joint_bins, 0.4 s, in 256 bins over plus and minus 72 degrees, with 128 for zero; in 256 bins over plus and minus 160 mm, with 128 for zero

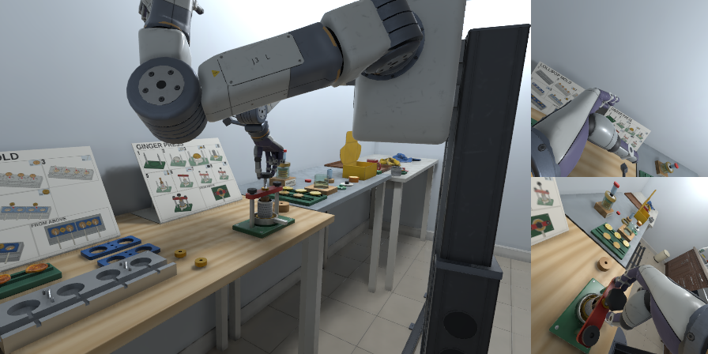R joints 95 18 -117 106 -91 101 2, 438 -134 182, 0 0 -100, -10 -100 0, 51, tips 15 14 125, 24 80 126, 6 79 125, -10 40 66, -21 39 60. L joints 62 35 -13 117 63 -85 96, 553 138 605, 24 -91 -34, -95 -29 9, 96, tips 15 12 123, 21 -106 124, 4 -106 125, -13 -107 122, -28 -104 102. Torso joints 838. Base. Camera 2 779 368, 42 -89 -19, -90 -43 1

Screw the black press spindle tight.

140 135 113 157 84 108 80 135 128 128 128 128 128 128 128 128 128 128 128 128 128 128 128 129 128 128 127 128 128 128 255 128 128 128 128 128 128 128 128 128 128 128 128 128 128 128 126 128 128 128
